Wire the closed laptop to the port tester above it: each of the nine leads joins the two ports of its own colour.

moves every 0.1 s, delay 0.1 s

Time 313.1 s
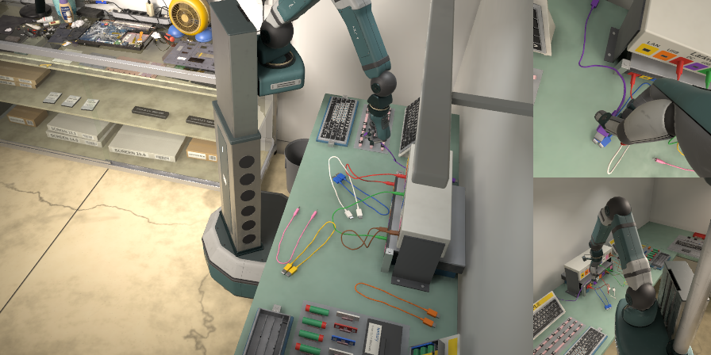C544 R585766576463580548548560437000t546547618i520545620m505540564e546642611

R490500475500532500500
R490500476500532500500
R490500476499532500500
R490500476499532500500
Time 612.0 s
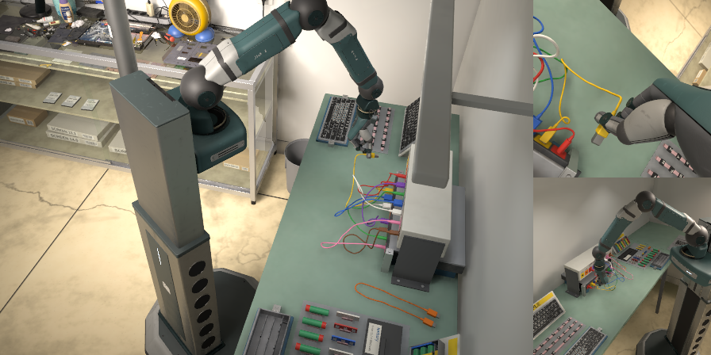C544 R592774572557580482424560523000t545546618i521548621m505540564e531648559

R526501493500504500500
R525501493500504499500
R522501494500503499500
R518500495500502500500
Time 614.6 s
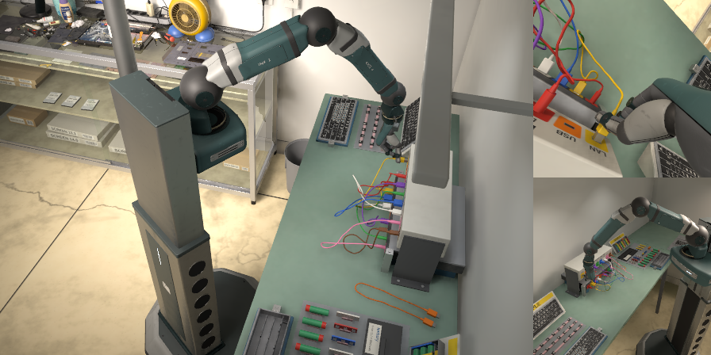C544 R613773566572567479443573537000t545548618i521550622m505540564e534653554

R502498498503500489500
R504499498501499493500
R505499498500498496500
R506499498499497498500
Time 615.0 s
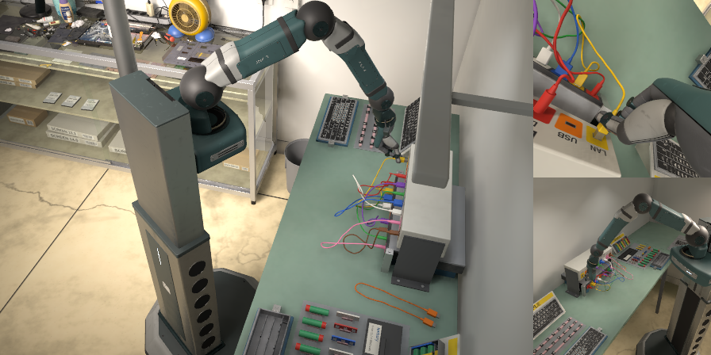C544 R613773566579559482450578538000t545549618i521551622m505540564e533651554

R507499498499497499500
R507500498
R507500498
hold
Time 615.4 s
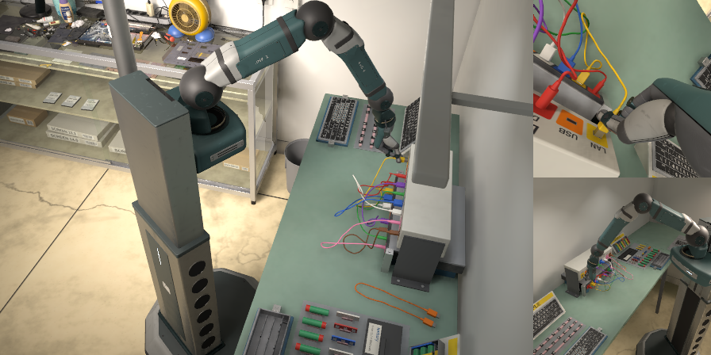C544 R613773566579559483450578536000t545550617i521552622m505540564e533651554

hold
R505501499501500496500
R503501499502501493500
R502501498502501492500
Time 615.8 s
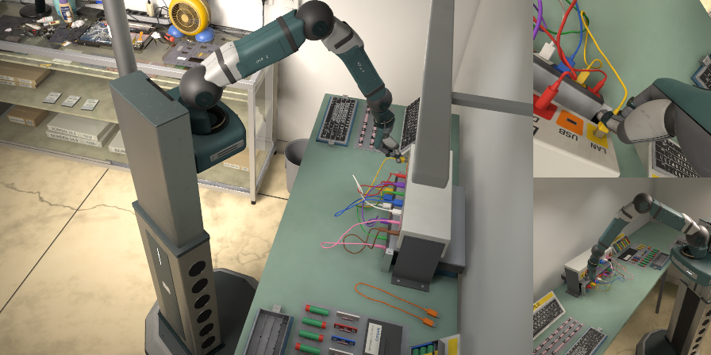C544 R613773565581556483453580538000t545549617i521552622m505540564e533650554

R503501499502501491500
R504501499502501493500
R505500498501500496500
R506499498500500498500
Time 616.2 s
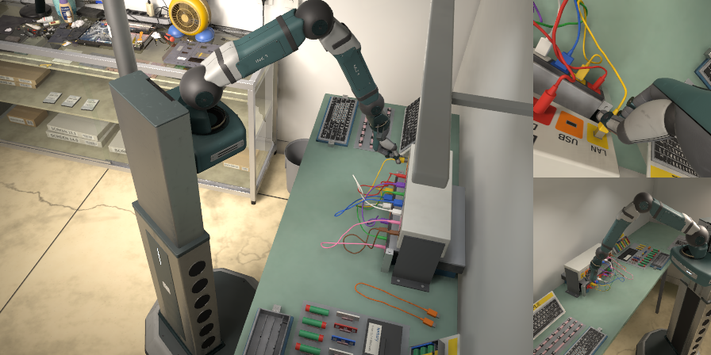C544 R613773565585549483460582540000t545549617i521552622m505540564e533650554

R507499498
R506499498
hold
R504500498500500499500
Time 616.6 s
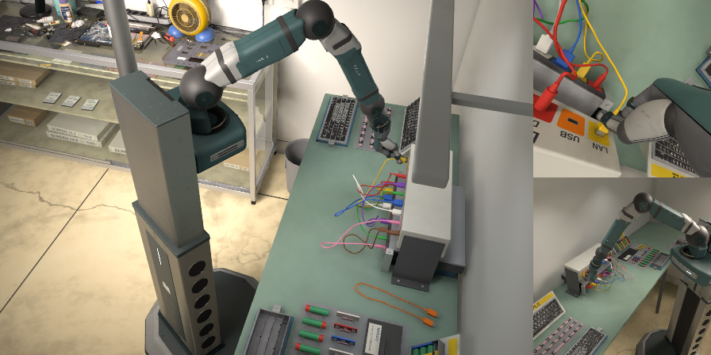C544 R614773565586549483461583541000t545549617i521551622m505540564e533650554

hold
hold
R505499498499498499500
R506499498498496499500
R507499497497495499500
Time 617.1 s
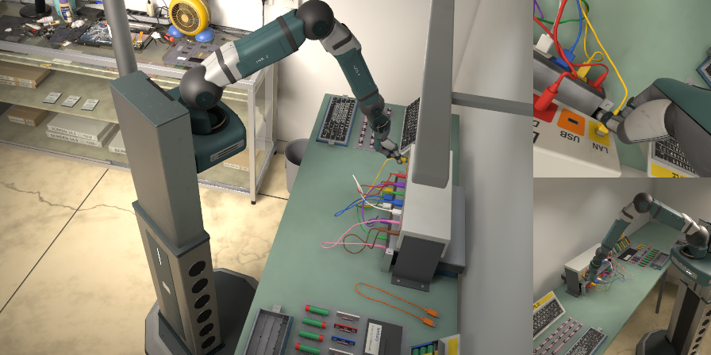C544 R614773565586548485461583539000t545550617i521551622m505540564e533650553

R508499497497495499500
R509499497497495498500
R510499497498495498500
R511499497498496498500
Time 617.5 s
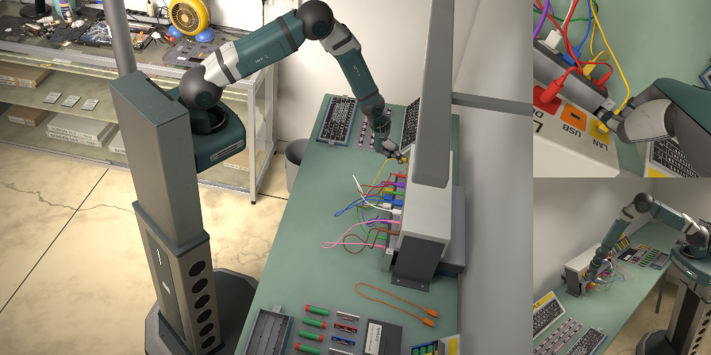C544 R614773565587547488459585533000t545551617i521551622m505540564e533650553

R511499497498497499500
hold
R508499498
hold
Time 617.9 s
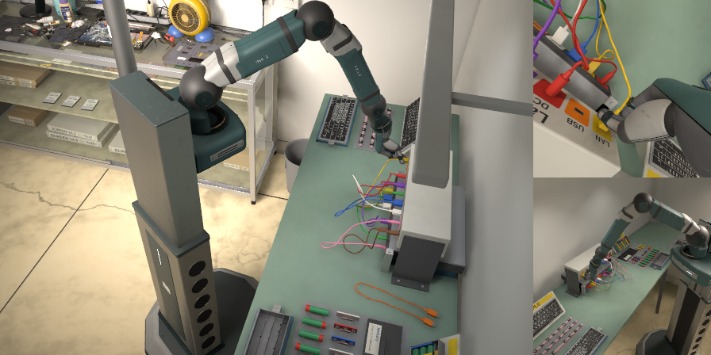C544 R615772565588547490458585531000t545551616i521551622m505540564e533650553

hold
R506500499
R504500499t494500502
R502500500
R500500500i500496498
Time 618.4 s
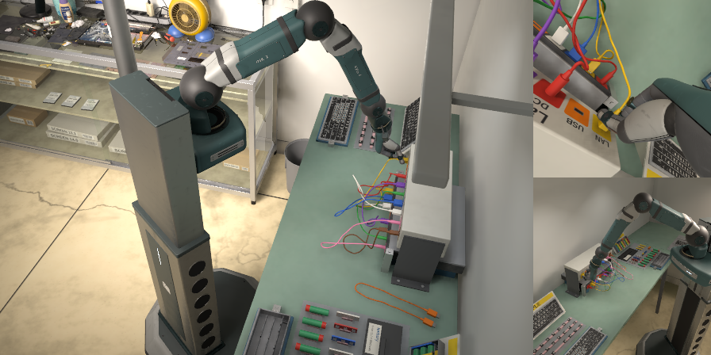C544 R615772565588547490458585531000t546550617i521551622m505540564e533650553

Rt493501501
hold
R500500499500500499500
hold
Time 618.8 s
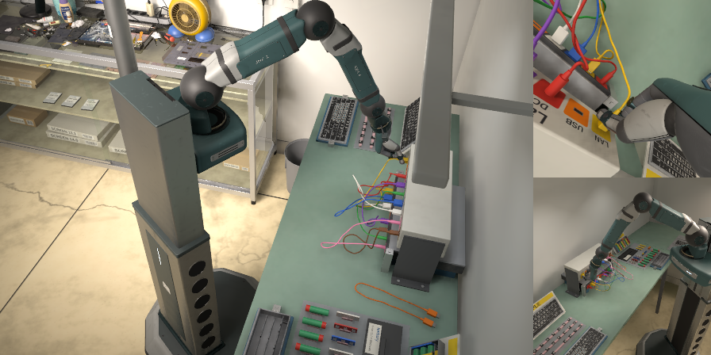C544 R615772565588546490459586531000t546550617i521551622m505540564e533650553

hold
Rt503495502i500501500
Rt503494502i500499500
Rt503494502i500499500
R500500499t504496500
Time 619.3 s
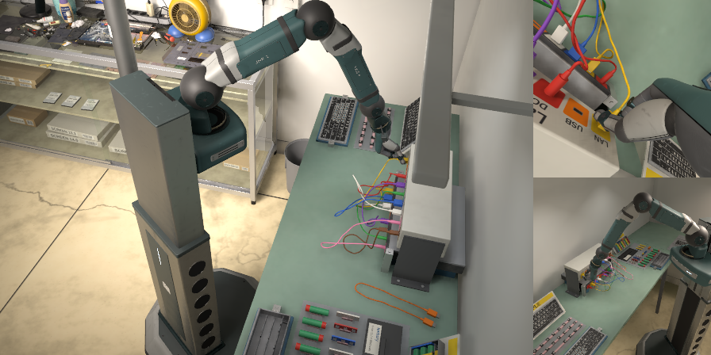C544 R615772565588546490459586531000t549545618i520551622m505540564e533650553

Rt504500499i500500499
Rt504502498
Rt504503498
Rt504502497
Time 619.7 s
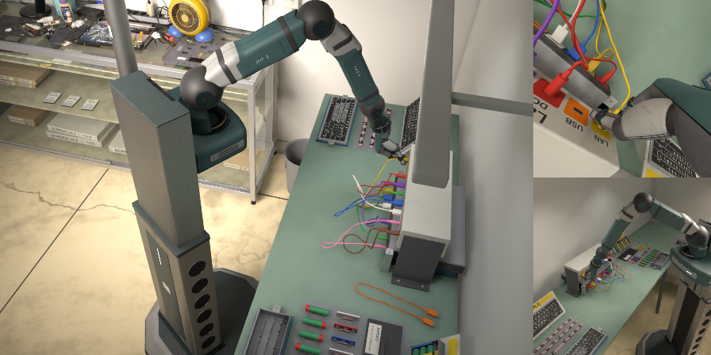C544 R615772565589546490459586531000t554546617i520552621m505540564e533650553

Ri500500501
Rt502501499
Rt501501499
Rt501502499
R500499500t501500499
R498494500
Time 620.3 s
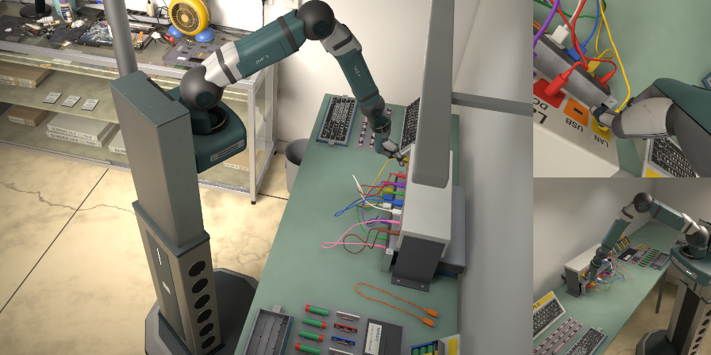C544 R615772565588546490459586531000t558548614i520552622m505540564e533650553

R495489501500499500500i500499499
R491484503i500499499
R487482504500499500500t500500501
R484481505500498500500t496500502
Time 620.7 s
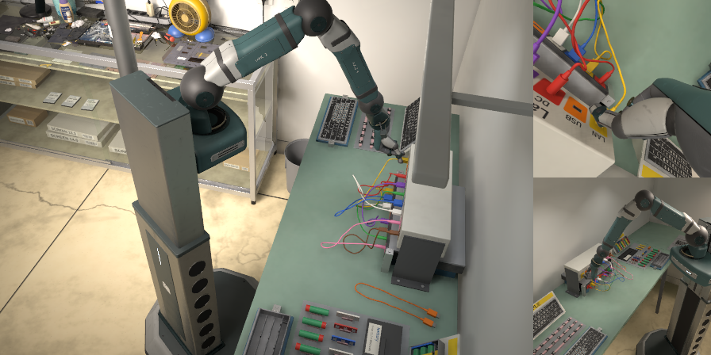C544 R612767566589546491459586531000t558547613i520551622m505540564e529644553

R483482505t494500503
R489488503t493500503
R496495501
Rt497500501
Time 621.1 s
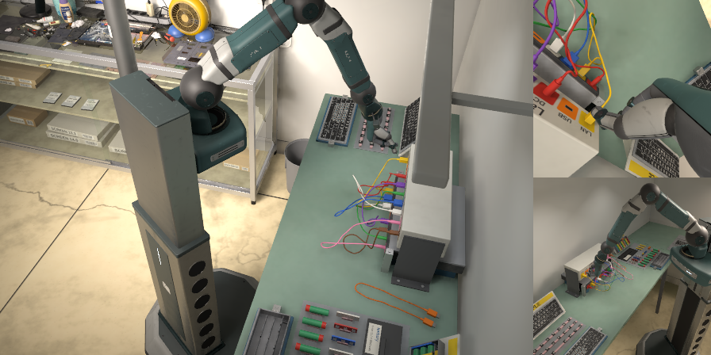C544 R607761567589546493458586530000t552547617i520551622m505540564e525638553

hold
R498500498500501500500t492487504i499513502m501503510
R489498491503506501500t472466502i495534496
R478496482506513502500t467464498
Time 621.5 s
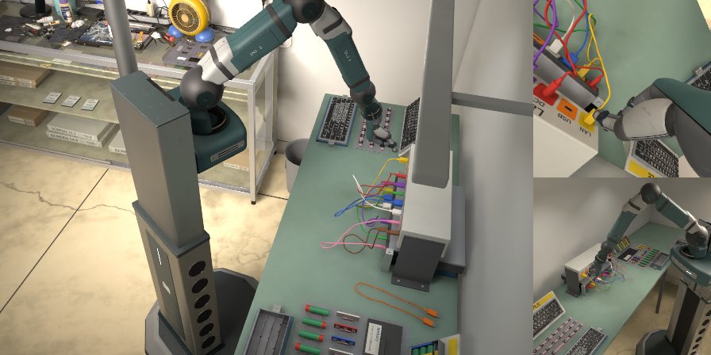C544 R606761567588546492458586531000t545540620i520559623m506541570e525637552

R466494472509521502500i496518493
R459493466511526502500t489489495i498502492
R458493463512529503500t497501491i500497493
R460495462513531503500t500505491i501496492
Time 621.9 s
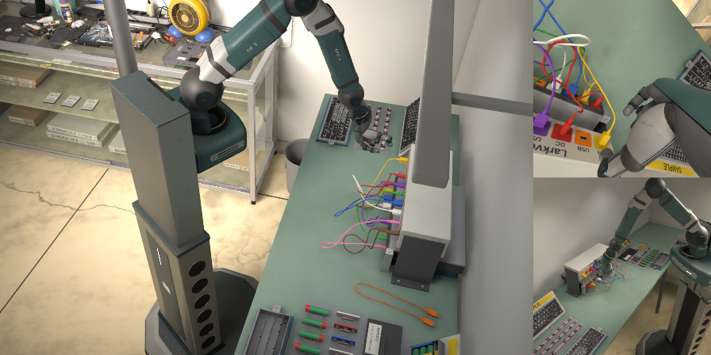C544 R589758551579552468472577558036t516511615i515581612m506543574e518628547

R468498461513532501500t501506492i501496495
R477501459513532500500t500505496i500496498
R484503458512532499500t500504498i500496500
R487504458512532499500t500505499i500495500
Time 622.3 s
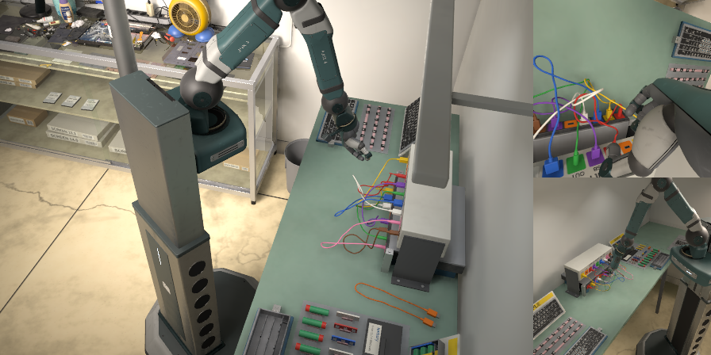C544 R578758536561560448500565576027t516517607i516576608m506543574e515625539

R488504458513533498500t501505500i501495500
R489504458513533498500i501495500
R489504459512533497500i501495500
R489504459512532496500t500501500i500495500
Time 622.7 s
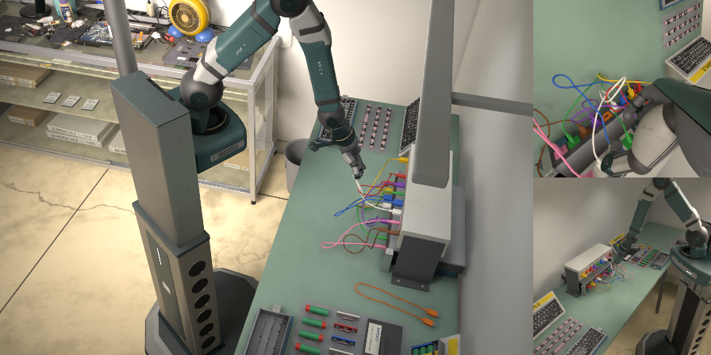C544 R571761516530571437545548576018t517523607i517569608m506543574e515625530

R489505458512532496500t500502500i500495500
R490507457512532495500t500503500i500495500
R492512456512533494500t501504500i501495500
R496518456512532494500t501504500i501495500
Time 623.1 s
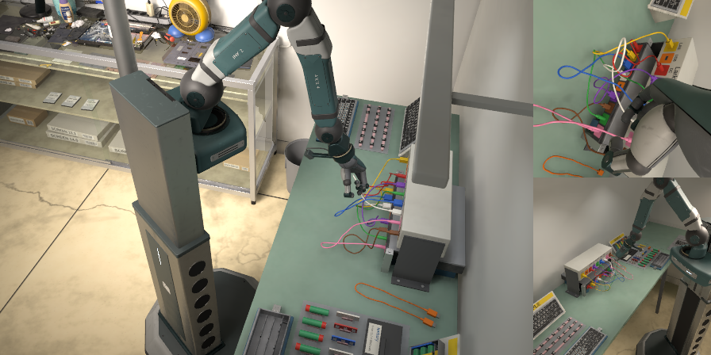C544 R567764501509580441576533556013t517525607i518564608m506543574e516627520

R500527456511531493500t501504500i501495500
R503533456511530492500t500504500i500495500
R504536456511529492500t500504500i500495500
R504537456510529491500t500504500i501495500
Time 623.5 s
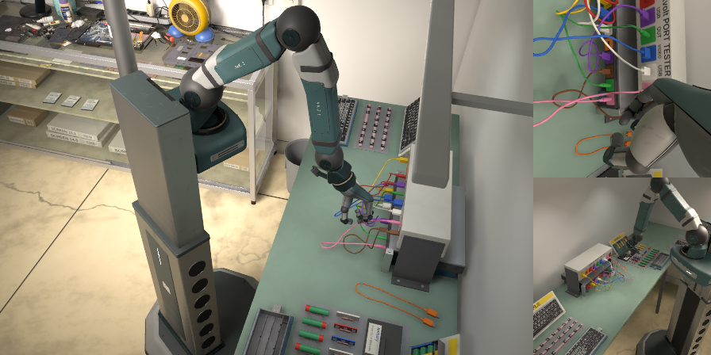C544 R567776484493589456596518520005t518530607i518558608m506543574e522640506

R504538457510528490500t500504500i501495500
R504537458509527490500t500504499i501495499
R505536463508523491500t500504499
R506534470506518493500t500504500
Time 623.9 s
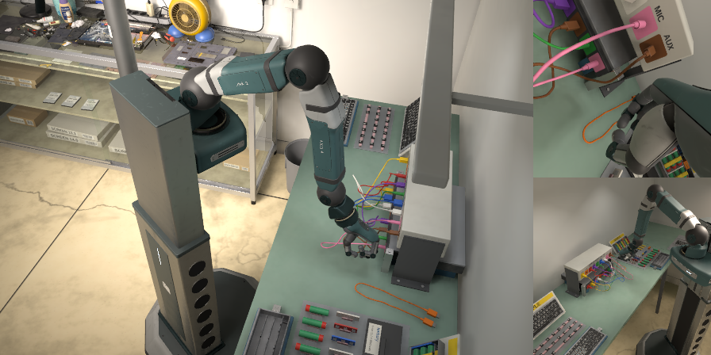C544 R569792466491596474598505481000t518535607i520552608m506543574e526656493

R508530481503510495500t500504500
R510525490501504497500t500504500
R510520495t500505499
R507516498t500500499
